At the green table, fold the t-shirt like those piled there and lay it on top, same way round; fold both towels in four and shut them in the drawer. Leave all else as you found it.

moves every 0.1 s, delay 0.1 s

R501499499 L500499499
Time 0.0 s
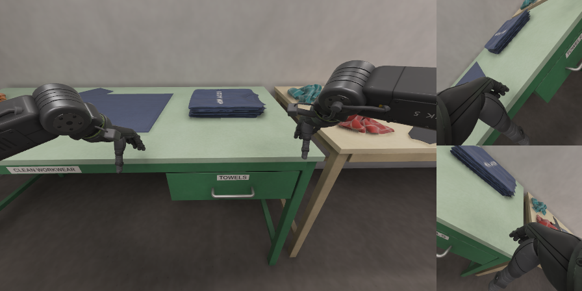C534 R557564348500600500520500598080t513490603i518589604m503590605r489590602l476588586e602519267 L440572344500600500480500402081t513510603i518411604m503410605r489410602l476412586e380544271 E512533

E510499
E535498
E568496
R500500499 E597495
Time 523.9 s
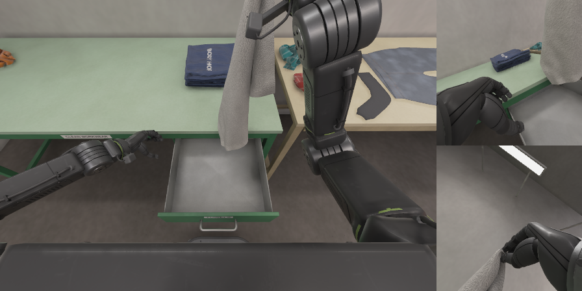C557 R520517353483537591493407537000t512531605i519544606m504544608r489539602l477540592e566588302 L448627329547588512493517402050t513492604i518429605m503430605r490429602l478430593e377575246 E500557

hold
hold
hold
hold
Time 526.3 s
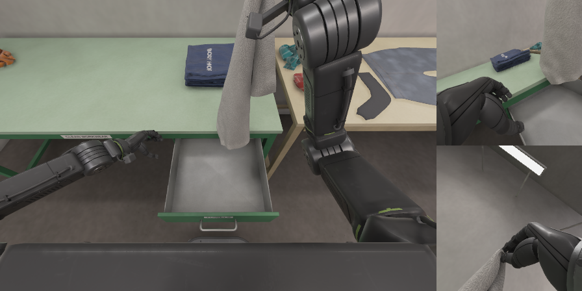C557 R520517353483537591493407537000t512531605i519544606m504544608r489539602l477540592e566588302 L448627329547588512493517402050t513492604i518429605m503430605r490429602l478430593e377575246 E500557

hold
hold
hold
hold
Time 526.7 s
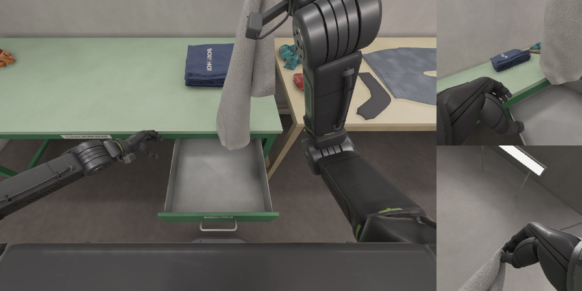C557 R520517353483537591493407537000t512531605i519544606m504544608r489539602l477540592e566588302 L448627329547588512493517402050t513492604i518429605m503430605r490429602l478430593e377575246 E500557

B500502500
B500506500
B501511500
B501515500
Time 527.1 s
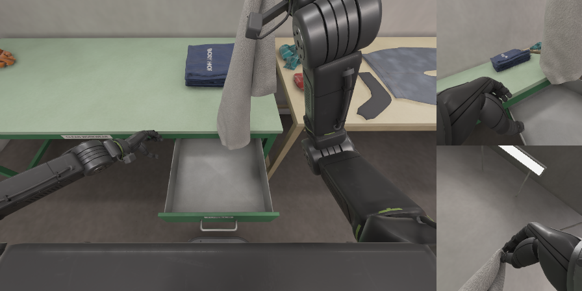C557 R520517353483537591493407537000t512531605i519544606m504544608r489539602l477540592e565588302 L447627329546588512493517402050t513492604i518429605m503430605r490429602l478430593e376575246 E500557

B502520500
B502524500
B502529501
B502533501
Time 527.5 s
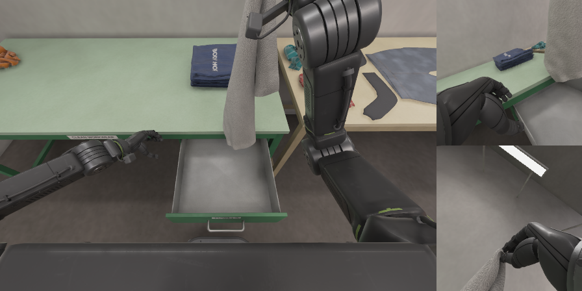C557 R520517353483537591493407537000t512531605i519544606m504544608r489539602l477540592e565588302 L447627329546588512493517402050t513492604i518429605m503430605r490429602l478430593e377575246 E500557

B503537500
B503541500
B503544500
B504548501
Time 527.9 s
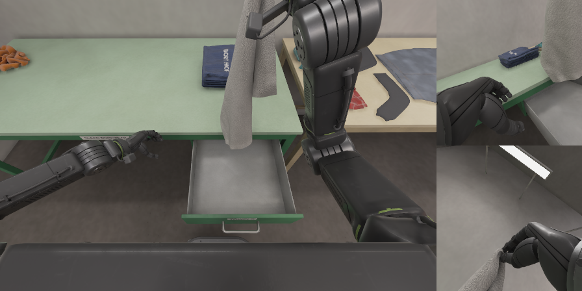C557 R520517353483537591493407537000t512531605i519544606m504544608r489539602l477540592e565588302 L447627329546588512493517402050t513492604i518429605m503430605r490429602l478430593e377575246 E500557

B504551501
B504554501
B504557500
B505560500
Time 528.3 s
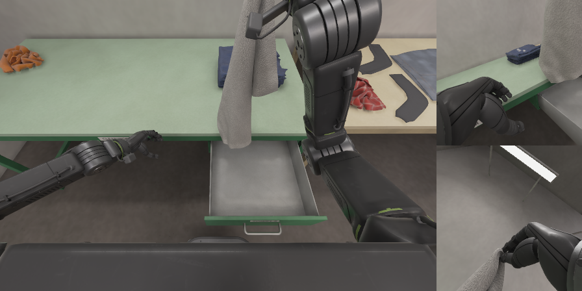C557 R520517353483537591493407537000t512531605i519544606m504544608r489539602l477540592e565588302 L447627329546588512493517402050t513492604i518429605m503430605r490429602l478430593e377575246 E500557

B505562501
B505564501
B504565501
B505567500
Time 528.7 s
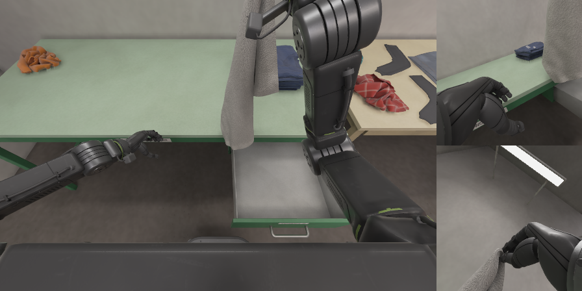C557 R520517353483537591493407537000t512531605i519544606m504544608r489539602l477540592e565588302 L447627329546588512493517402050t513492604i518429605m503430605r490429602l478430593e377575246 E500557

B505568500
B505569501
B505569501
B505569501
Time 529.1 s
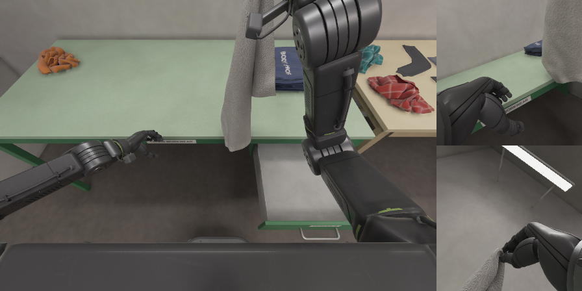C557 R520517353483537591493407537000t512531605i519544606m504544608r489539602l477540592e566588302 L448627329547588512493517402050t513492604i518429605m503430605r490429602l478430593e377575246 E500557

B505569500
B505569501
B505568501
B505567501
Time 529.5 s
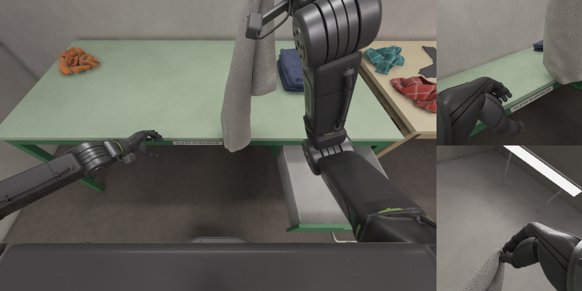C557 R520517353483537591493407537000t512531605i519544606m504544608r489539602l477540592e566588302 L448627329547588512493517402050t513492604i518429605m503430605r490429602l478430593e377575246 E500557

B505566500
B505564500
B505562501
B505559501
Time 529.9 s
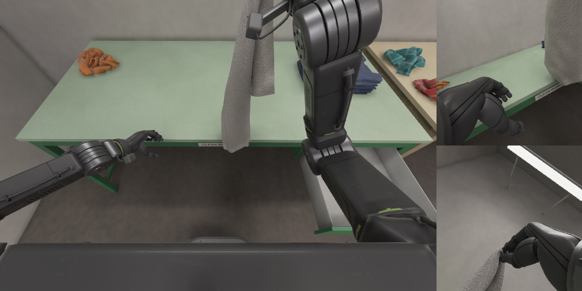C557 R520517353483537591493407537000t512531605i519544606m504544608r489539602l477540592e566588302 L448627329547588512493517402050t513492604i518429605m503430605r490429602l478430593e377575246 E500557

B504557501
B504554500
B504551500
B504548500
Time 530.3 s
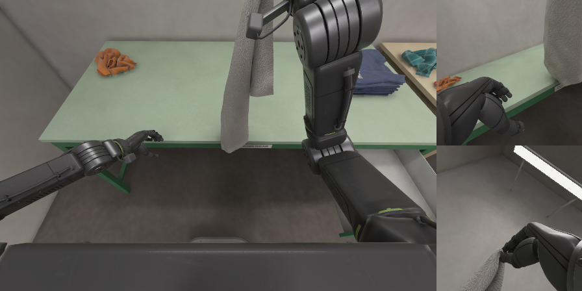C557 R521517353483537591493407537000t512531605i519544606m504544608r489539602l477540592e566588302 L448627329547588512493517402050t513492604i518429605m503430605r490429602l478430593e377575246 E500557

B503545501
B503541501
B503537500
B502533500
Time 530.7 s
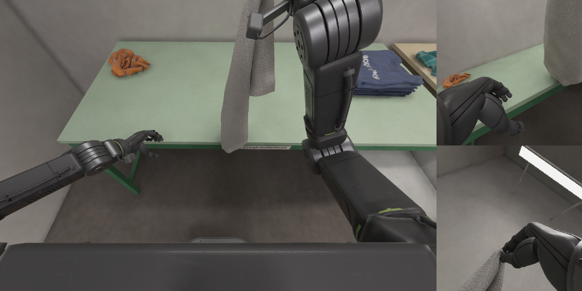C557 R521517353483537591493407537000t512531605i519544606m504544608r489539602l477540592e566588302 L448627329547588512493517402050t513492604i518429605m503430605r490429602l478430593e378575246 E500557

B502529500
B502524500
B502520500
B501515501
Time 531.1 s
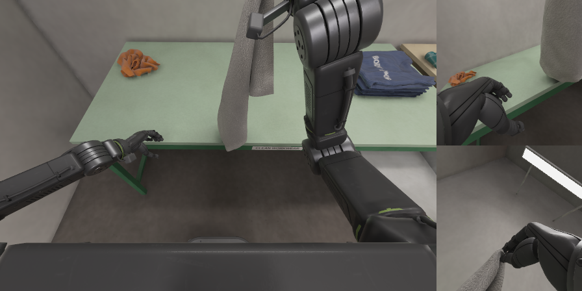C557 R521517353483537591493407537000t512531605i519544606m504544608r489539602l477540592e566588302 L448627329547588512493517402050t513492604i518429605m503430605r490429602l478430593e378575246 E500557

B501511500
B500506500
hold
hold
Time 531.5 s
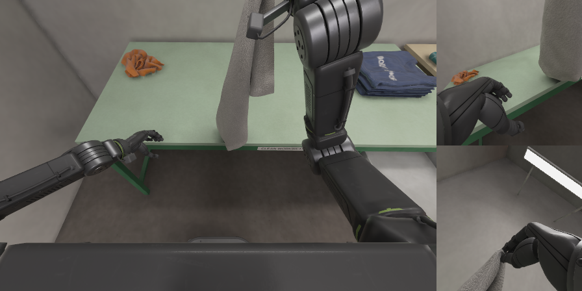C557 R521517353483537591493407537000t512531605i519544606m504544608r489539602l477540592e566588302 L448627329547588512493517402050t513492604i518429605m503430605r490429602l478430593e378575246 E500557

hold
hold
hold
hold
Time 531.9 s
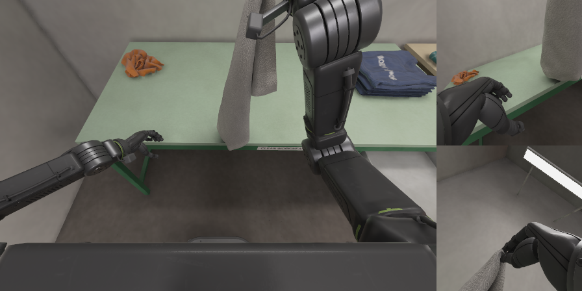C557 R520517353483537591493407537000t512531605i519544606m504544608r489539602l477540592e565588302 L447627329546588512493517402050t513492604i518429605m503430605r490429602l478430593e377575246 E500557

hold
hold
R500499496499493500500
R498499493498487499500
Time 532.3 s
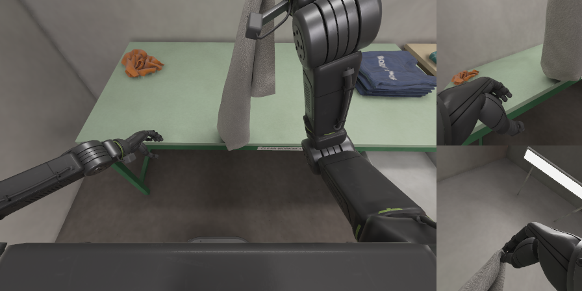C557 R520517353483537591493407537000t512531605i519544606m504544608r489539602l477540592e566588302 L448627329547588512493517402050t513492604i518429605m503430605r490429602l478430593e377575246 E500557

R497499490497482498500
R497499488497479498500
R496499487497478498500
R496499486497478499500
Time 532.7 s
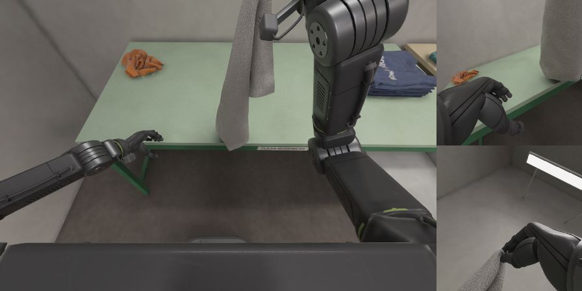C557 R519517351469540586486408538000t512532605i519544606m504544608r489539602l477540592e570588301 L448627329547588512493517402050t513492604i518429605m503430605r490429602l478430593e377575246 E500557

R495498485497478499500
R495498484496478499500
R495498483496478498500
R495499483496477498500
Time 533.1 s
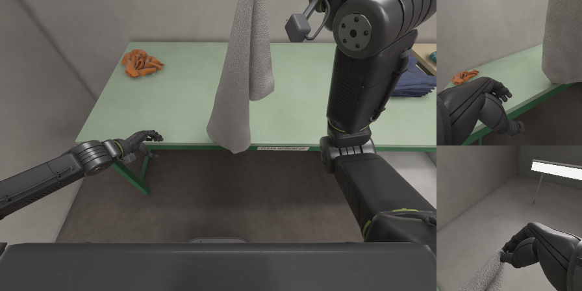C557 R516517347451544575475410536000t512532605i519544606m504544608r489539602l477540592e575586300 L448627329547588512493517402050t513492604i518429605m503430605r490429602l478430593e377575246 E500557

R496499482497476498500
R495498481498475497500
R495498479498475497500
R495498478498475496500
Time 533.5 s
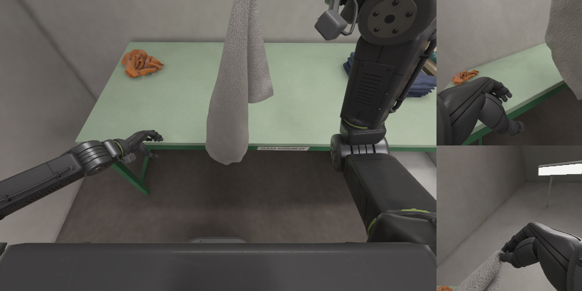C557 R514517341435548559464412532000t512533605i519544606m504544608r489539602l477540592e580584300 L448627329547588512493517402050t513492604i518429605m503430605r490429602l478430593e377575246 E500557

R495498476498474496500
R494498475498474496500
R493499473498474497500
R493499472498474497500
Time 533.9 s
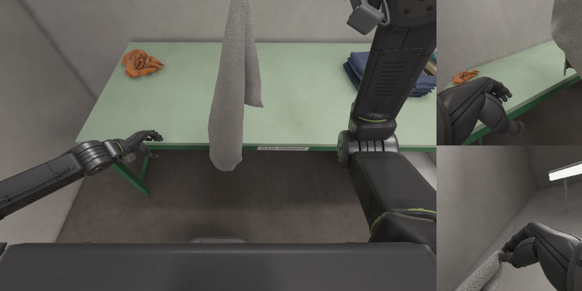C557 R511517334424552539452415522000t512533605i519544606m504544607r489539602l477540592e583582300 L448627329547588512493517402050t513492604i518429605m503430605r490429602l478430593e377575246 E500557

R493499471498474496500e498492505
R494498471498475496500e500490505
R496499479498482497500e500491504
R499499487499489499500e500495502
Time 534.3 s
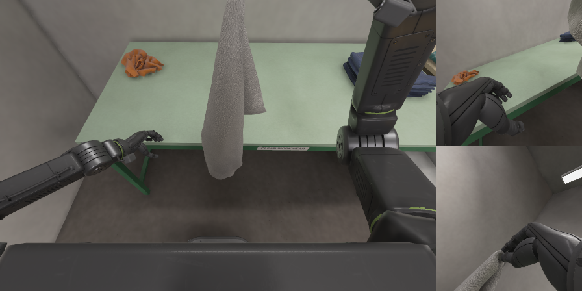C557 R509517325419556516445417510000t512533605i519544606m504544607r489539602l477540592e582580302 L448627329547588512493517402050t513492604i518429605m503430605r490429602l478430593e377575246 E500557

R500499494e500498501
R501499497500498500500e501499500
Re500501500
hold
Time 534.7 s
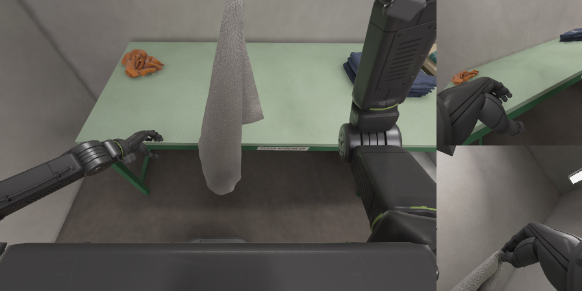C557 R508517321418557507443418505000t512533605i519544606m504544607r489539602l477540592e582578302 L448627329547588512493517402050t513492604i518429605m503430605r490429602l478430593e377575246 E500557

hold
hold
hold
hold
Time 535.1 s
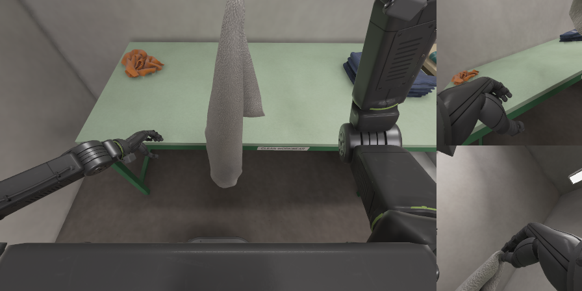C557 R508517321418557507443418505000t512533605i519544606m504544607r489539602l477540592e582578302 L448627329547588512493517402050t513492604i518429605m503430605r490429602l478430593e377575246 E500557

hold
hold
hold
hold
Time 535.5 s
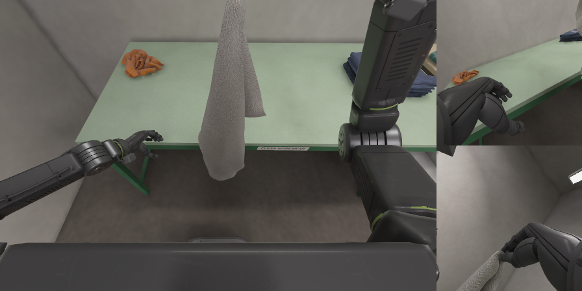C557 R508517321418557507443418505000t512533605i519544606m504544607r489539602l477540592e582578302 L448627329547588512493517402050t513492604i518429605m503430605r490429602l478430593e377575246 E500557

hold
hold
hold
hold
